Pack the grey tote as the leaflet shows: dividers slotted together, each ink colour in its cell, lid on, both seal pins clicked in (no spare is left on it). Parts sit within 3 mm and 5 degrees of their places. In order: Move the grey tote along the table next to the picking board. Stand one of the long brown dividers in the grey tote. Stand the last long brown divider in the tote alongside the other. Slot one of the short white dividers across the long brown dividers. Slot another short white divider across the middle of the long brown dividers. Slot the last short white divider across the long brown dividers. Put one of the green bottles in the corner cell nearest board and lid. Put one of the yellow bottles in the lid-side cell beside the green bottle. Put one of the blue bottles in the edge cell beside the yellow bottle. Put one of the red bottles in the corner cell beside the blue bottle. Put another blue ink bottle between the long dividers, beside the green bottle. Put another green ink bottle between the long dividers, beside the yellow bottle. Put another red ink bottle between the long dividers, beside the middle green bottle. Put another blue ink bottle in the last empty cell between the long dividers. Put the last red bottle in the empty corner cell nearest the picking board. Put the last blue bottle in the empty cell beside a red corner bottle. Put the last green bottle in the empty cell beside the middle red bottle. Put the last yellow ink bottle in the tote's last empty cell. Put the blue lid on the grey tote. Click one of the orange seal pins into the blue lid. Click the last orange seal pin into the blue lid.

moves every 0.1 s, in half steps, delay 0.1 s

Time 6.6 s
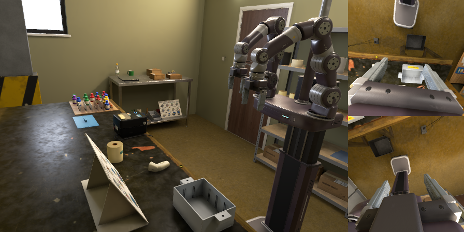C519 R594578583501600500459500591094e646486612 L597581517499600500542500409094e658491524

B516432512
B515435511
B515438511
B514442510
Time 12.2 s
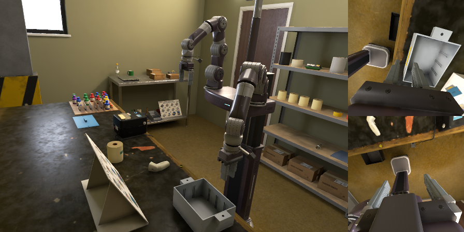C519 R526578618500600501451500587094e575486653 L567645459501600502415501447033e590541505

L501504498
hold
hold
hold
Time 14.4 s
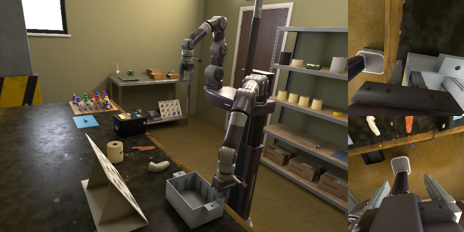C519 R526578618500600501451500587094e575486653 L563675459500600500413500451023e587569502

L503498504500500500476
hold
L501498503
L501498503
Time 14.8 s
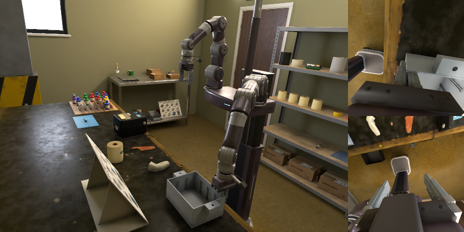C519 R525578618500600501451500587094e575486653 L563675459500600499413500451008e587569502

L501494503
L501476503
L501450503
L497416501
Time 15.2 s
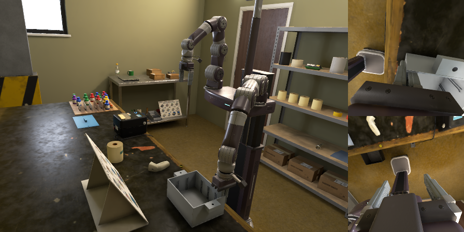C519 R525578618500600501451500587094e575486653 L563673459501600499413501451008e586568502

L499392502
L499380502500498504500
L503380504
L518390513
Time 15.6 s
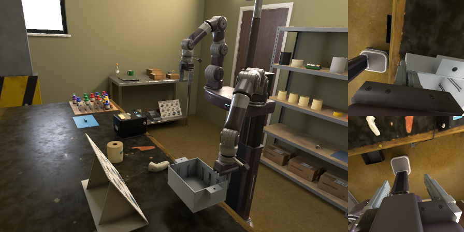C519 R526578618500600501451500587094e575486653 L563653459501600498413500451008e587550504

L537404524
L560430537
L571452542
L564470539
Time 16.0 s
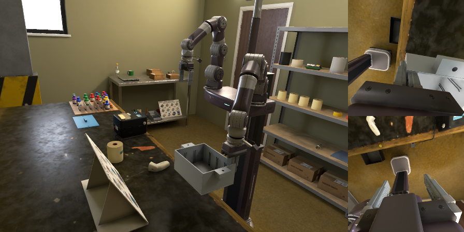C519 R525578618501600501451500587094e575486653 L573637464501600498413500451008e592531508

L543478527
L519488516
L506494507
hold
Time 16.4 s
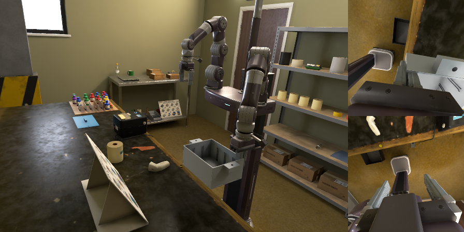C519 R526578618500600501451500587094e575486653 L580634468501600498413501451008e597524511

L499494502502500505500
L500494504501500507500
L502492505501500507500
hold
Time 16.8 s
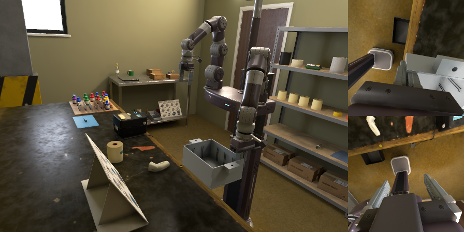C519 R525578618500600501451500587094e575486653 L580634468500600499413500451008e598524511

hold
hold
L496496503502500505500
L498494504 B500498500
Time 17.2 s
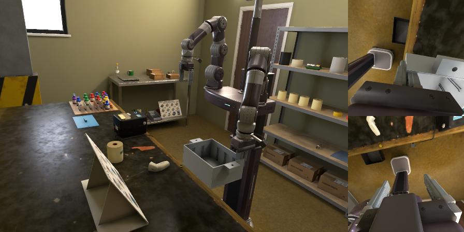C519 R525578618500600501451500587094e575486653 L580634468500600499413500451008e598524511

B501494500
B501487500
B501479500
L496492509 B501471500
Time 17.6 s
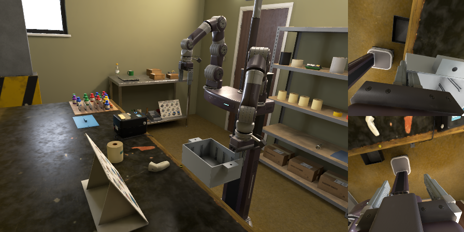C519 R524578620500600501451499587094e573486655 L579634470499600499413499451008e597524513

B502464500
B502458500
B502453500
B502447500
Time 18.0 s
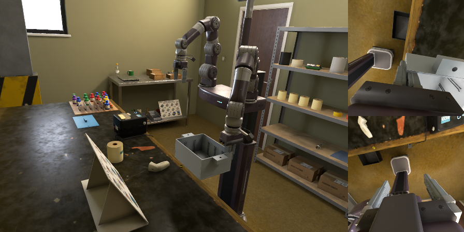C519 R515578634500600501451500587094e566486667 L570634484500600499413499451008e589524525

B503441499
B503437499
B503433500
B503430500
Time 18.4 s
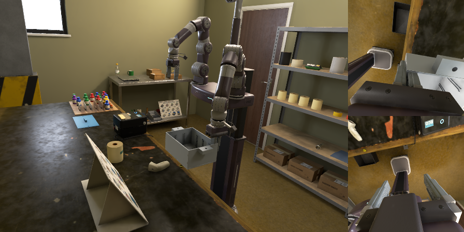C519 R502578655500600501451499587094e553486687 L557634505500600499413499451008e576524545

B503428500
B503426500
B504425500
B504424499
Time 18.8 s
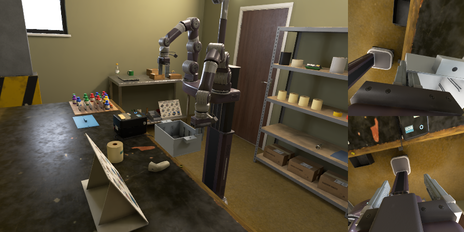C519 R486578681500600501451500587094e537486713 L541634531500600499413499451008e561524570

B503425499
B503426500
B504428500
B504431500
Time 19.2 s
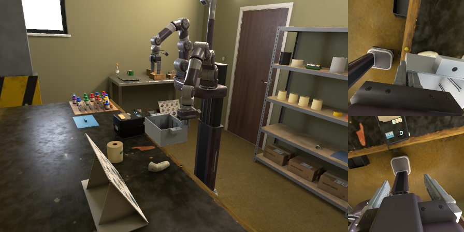C519 R469578708500600501451500587094e521486739 L524634558500600499413499451008e544524597

B503435500
B502439500
B502443499
B502448499
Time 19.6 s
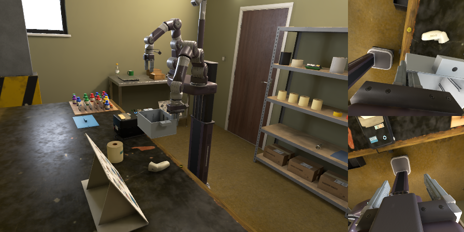C519 R455579731501600501451500587094e506486763 L509634580500600499413499451008e529524620

B502455500
B502461500
B502467500
B501474500
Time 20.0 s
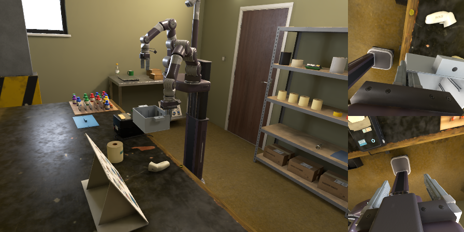C519 R445578747501600500452500588094e496486779 L499634596500600499413499451008e519524637

B501482500
B501489500
hold
B503495500
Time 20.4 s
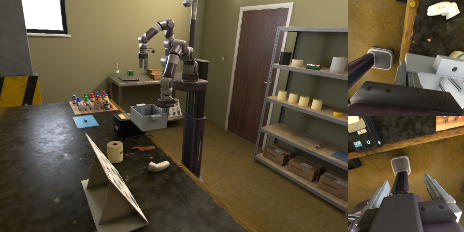C519 R441578753501600500452500587094e491486786 L496634602500600499413499451008e514524644

B507489500
B512480500
B516473500
B521465500
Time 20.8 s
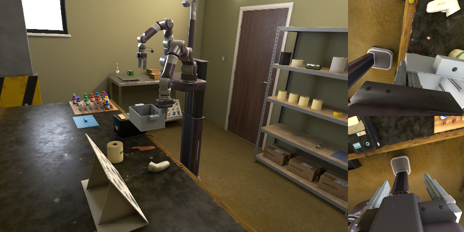C519 R437578754500600501452499587094e487486789 L491635604499600499413499451008e510524647

B525459500
B529454501
B531449501
B533445501
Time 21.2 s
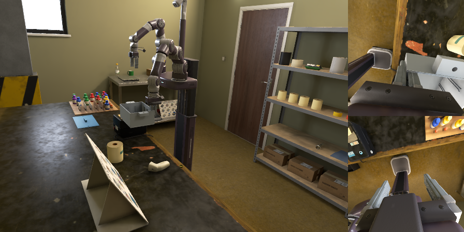C519 R418578765500600501452500587094e470486798 L472634615500600499413499451008e493524656

B536441500
B537439500
B538438500
B538437500
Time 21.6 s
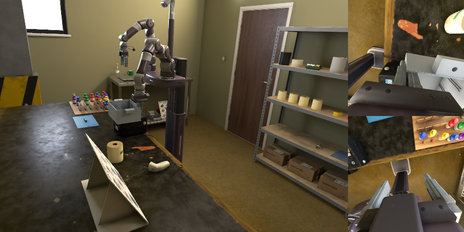C519 R393578779500600501451500587094e445486812 L447634629500600499413499451008e469524670

B537438501
B536439501
B535443500
B533447500
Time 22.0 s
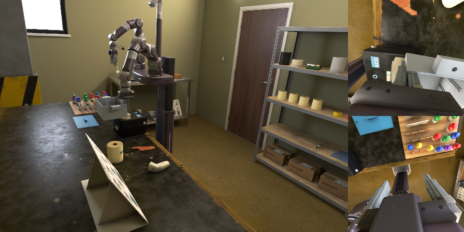C519 R367578794500600501451500587094e419486827 L421634644500600499413499451008e443524685

B530451500
B527456501
B523462500
B519469500
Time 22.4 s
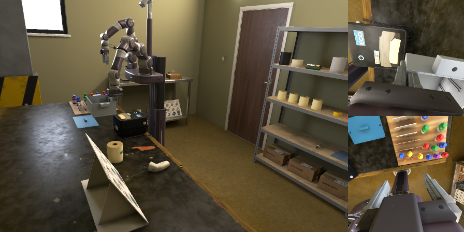C519 R346579805501600501451500587094e398486839 L401634655500600499413499451008e421524696

B514476500
B510484500
B505492500
hold
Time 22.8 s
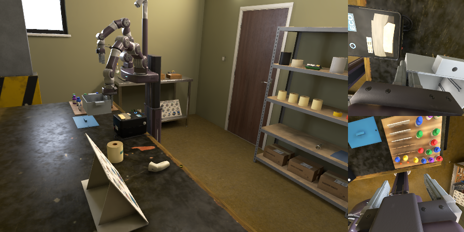C519 R337579811501600500451500587094e387486845 L392634661500600499413499451008e411524703

hold
hold
hold
hold
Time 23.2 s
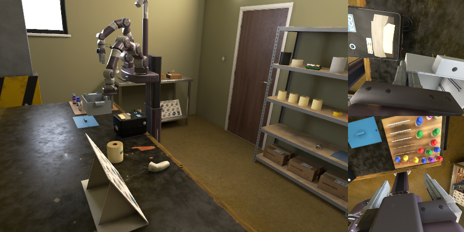C519 R338578810500600501451499587094e386486845 L393634660499600499413499451008e410524703

hold
hold
hold
R503502504500498500460 L503494508
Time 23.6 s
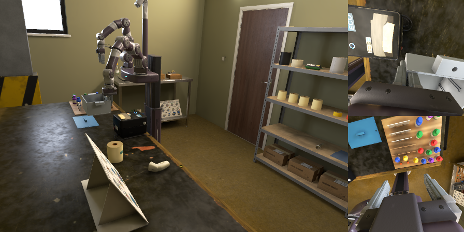C519 R337578810501600501451500587094e386486845 L392634660500600499413499451008e410524703

R497522501500486500460 L503494532
R490546498500474500460 L501494560
R484560497500468500476 L500496590
R484564497497464501500 L501496606
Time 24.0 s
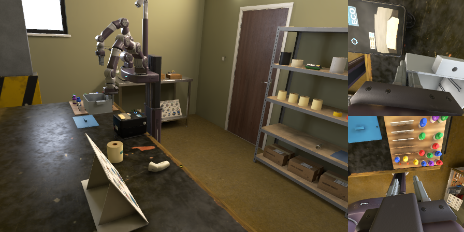C519 R336585809501600501441499581030e383487843 L392634668499600498413498450008e410522705

R485566495497462501500 L503496616
R487566494499462502500 L505496617505502503500
R488566492499462502500 L508498616
R486566491499462502500 L506498615
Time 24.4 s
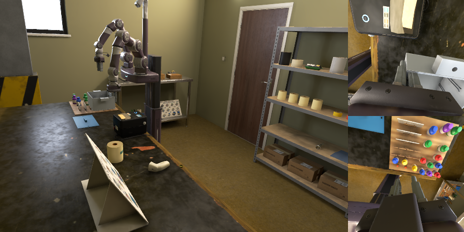C519 R333599808501600501422500562030e373490835 L393635691499600498413499451008e408514715

R486566493499462502500 L506498615
R486566493497462501500 L504496614
R486564493497462501500 L504496614504502502500e475490554
R486564493499462502500 L503500612
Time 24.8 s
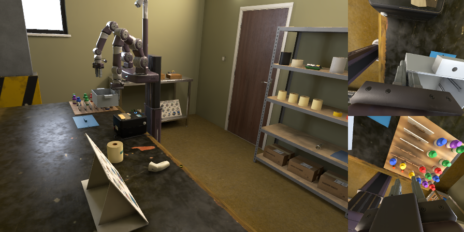C519 R330613805501600501408501539030e361496828 L393636714498600499413498451008e404510724

R486566493499462502500 L503520598
R488566492499462502500 L501544582
R488566492499462502500 L502568552
R487566490499462502500 L498584523
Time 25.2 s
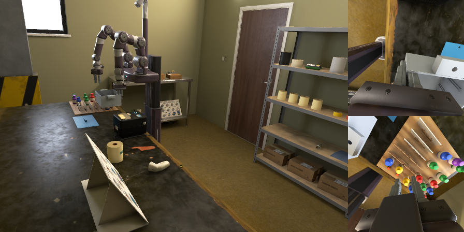C519 R327627804501600501401501512030e351504820 L394644733500600499413500452008e401515738

R484566488497462501500 L497590505
R485564489497464501500 L496586500
R490552493499470502500 L497564501
R495540497499478502500 L499538502
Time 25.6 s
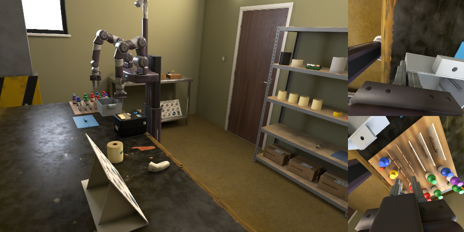C519 R323641801501600500401501486030e342515814 L394664735500600500413500451008e401535740

R495532497499480502500 L497526501
R495534497499480502500e476530485 L497526501e497530496
R489544495499474502500 L500524500
R486556491499468502500e465548479 L496522498e482524487
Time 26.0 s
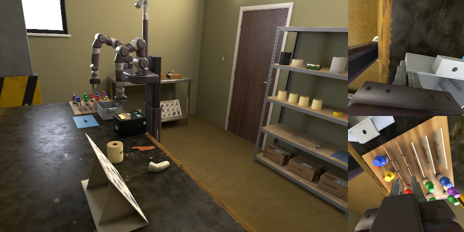C519 R322648801500600500404501471030e338523811 L394670735500600500413500451008e402543740

R488556492500468500500 L499522502
R490538493499476502500 L497514501496500503514e479514488
R498524499499486502500 L505512504e480510486
L497508505e472508485
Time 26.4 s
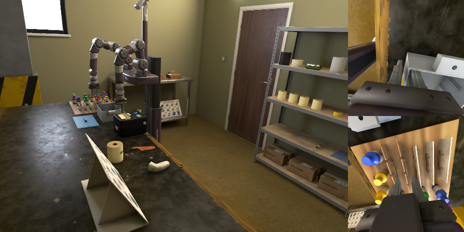C519 R319659799500600500412500452030e333533808 L395673734501600500412501452022e401547739

R503502504 L490510511e475510493
L490494513e484494501
R500500500 L494466508e495468502
Re499500502 L500446504e495448497
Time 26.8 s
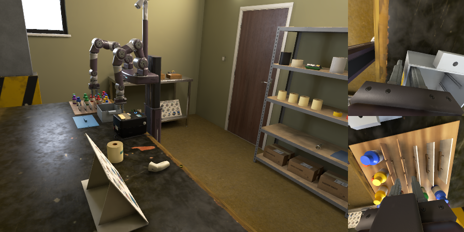C519 R319660799500600500413500452030e332533807 L393674736500600499413500452022e397548738

L502434501e511436505
L504432497
L501432474
L503440446
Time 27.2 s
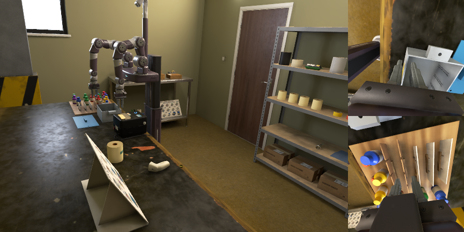C519 R319660799500600500412500452030e332533807 L393660735500600499412499452022e398535739

R500498500 L502452419
L504466407
L506474403
L506476403500500500500
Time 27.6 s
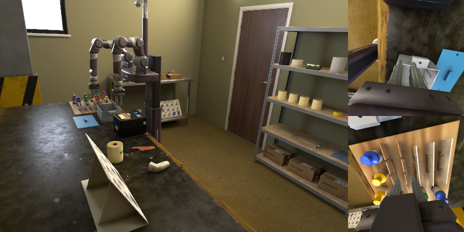C519 R319660799500600500412500452030e332534807 L394650718500600499413499452022e400525727

L506476406
L507474404
L507474404
L506474406
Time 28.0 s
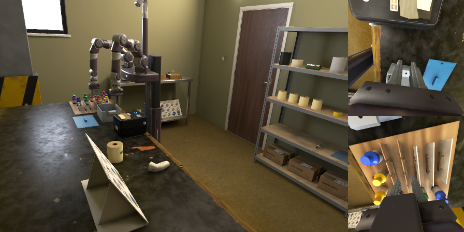C519 R319660799500600500412500452030e332533807 L394645697500600500412499452022e403520713

L505478423
L503482446
L502490472
hold
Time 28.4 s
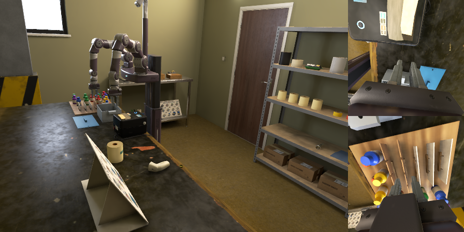C519 R319660799500600500412500452030e332533807 L395641683500600500413500452022e408520708

hold
L501498503
hold
hold
hold
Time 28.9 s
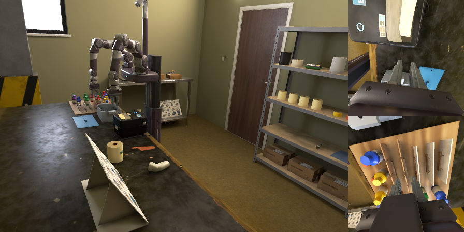C519 R319660799500600500412500452030e332533807 L395641682500600499412500452022e408520708

hold
R502498505
hold
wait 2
R505526503500500500485
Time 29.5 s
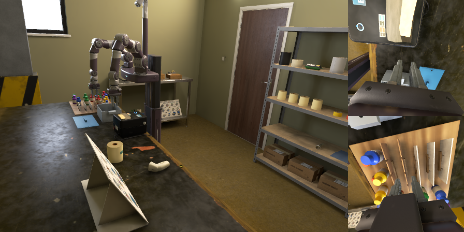C519 R319660799500600500412500452030e332533807 L395641682500600499412500452022e408520708

R509556504
R507572503
R503570504
R501556503e495558497 Le500500500
